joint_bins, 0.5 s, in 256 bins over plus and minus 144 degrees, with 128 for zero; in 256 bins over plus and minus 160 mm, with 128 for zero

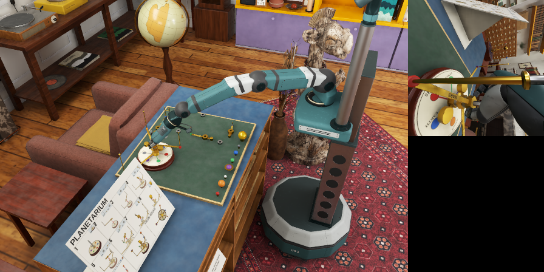R joints -37 73 36 23 -48, 734 494 114, 54 -16 -83, 28 96 0, 18, tips 13 25 124, 15 70 125, 6 44 63. Torso joints 667. Base. Camera -14 1523 1241, 32 -68 -66, -92 -39 -4

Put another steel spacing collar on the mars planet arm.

128 126 130 129 128 55 129 126 128 128 128 128 128 127 136 128 128 128 128
